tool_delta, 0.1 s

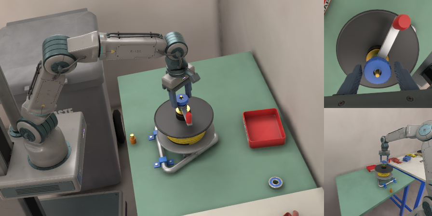R -71 1150 1279, 0 100 0, -73 0 -69, 58. Camera 1379, -8 68 73, 99 12 0

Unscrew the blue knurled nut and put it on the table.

R500500499500500553500
